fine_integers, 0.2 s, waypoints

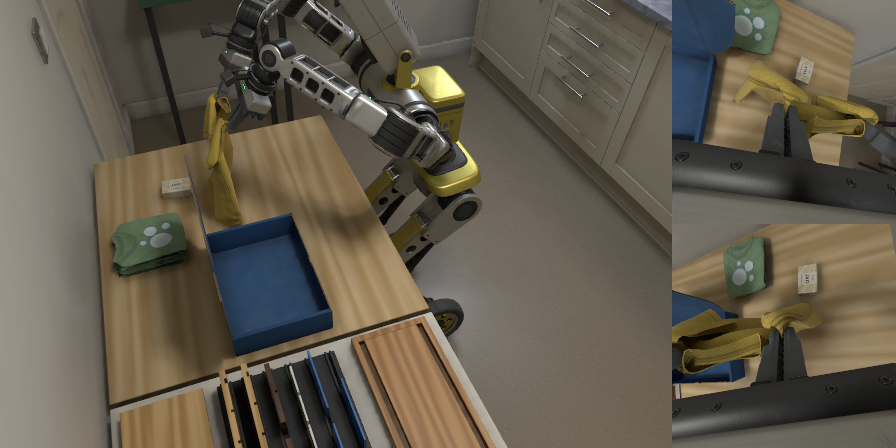R 517 -19 267, 53 24 -82, 7 -97 -24, 3. L 513 128 287, 53 -22 -82, -3 -97 24, 3. Base. Camera 613 1231 1052, -21 -67 -71, -95 32 -2
51727,-1903,26702,-27784,-29,-8068,336,51337,12750,28724,27858,488,8106,332,0,0,0

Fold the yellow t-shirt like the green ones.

50501,-2583,26229,-27799,-101,-8137,84,50274,12536,27710,27872,389,8272,140,-18,0,-3
